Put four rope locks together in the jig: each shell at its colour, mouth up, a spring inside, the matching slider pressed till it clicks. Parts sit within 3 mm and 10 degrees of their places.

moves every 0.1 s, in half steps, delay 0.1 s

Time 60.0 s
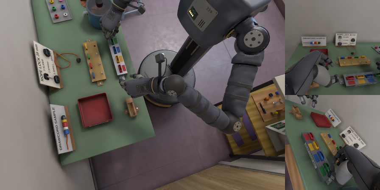C572 R490685380498600490439491421000t517536606i519553608m507543569r490541561l479540555e494650483 L509668320471577557589499546016t515474624i515431626m506456574r490460566l479461559e614664276

hold
R497502499496500505500
R495506499491500508500
R497514499494500506500
R500522500
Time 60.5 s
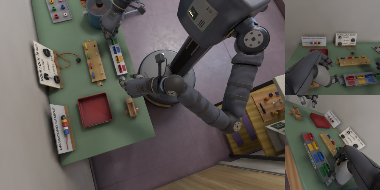C572 R490686379495599487439487422000t517536606i519553608m507543569r490541561l479540555e495650485 L509668320471577557589499546016t515474624i515431626m506456574r490460566l479461559e614664276

R500524500
R500524500
R500514500
hold
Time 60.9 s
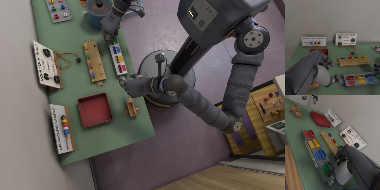C572 R489691379494599487439486422000t517536606i519553608m507543569r490541561l479540555e496652485 L509668320471577557589499546016t515474624i515431626m506456574r490460566l479461559e614664276

hold
Rt500501499i500499499
Rt500501500i500499500
R500498500t500498500i500502500
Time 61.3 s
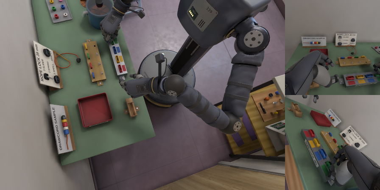C572 R489691379494599487439486422000t517536606i519553608m507543569r490541561l479540555e496652485 L509668320471577557589500546016t515474624i515431626m506456574r490460566l479461559e614664276

Rt500497500i500503500
R500492500t500495500i499505500
R498486497i499507500m500500502r500500502l500500502
R484486481499500503500t500499500
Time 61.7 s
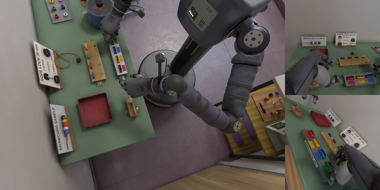C572 R489690379494599487439486422003t517532606i518557608m507543569r490541561l479540555e496652485 L509668320471577557589500546016t515474624i515431626m506456574r490460566l479461559e614664276

R466488462m500500502r500500502
R451498445500500504500m499500502r500500502l500500502
R442508435499500505500m499500502r500500502
R444516438499500505500m500500502r500500502
